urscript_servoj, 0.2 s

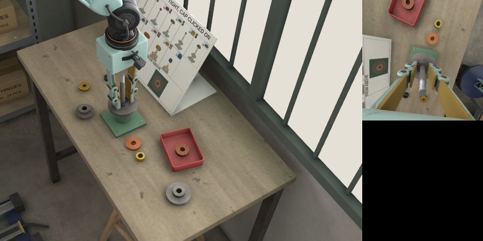R joints 18 47 93 0 40 -112, 833 -260 111, 0 0 -100, -100 -7 0, 34. Torso joints 161. Camera 309 -1225 1379, 39 49 -78, 84 -54 7
servoj([0.3122, 0.8200, 1.6184, -0.0017, 0.7051, -1.9511])
rq_move(206)
set_torso([0.161])

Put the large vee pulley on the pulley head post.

servoj([0.3123, 0.8197, 1.6184, -0.0016, 0.7037, -1.9513])
rq_move(255)
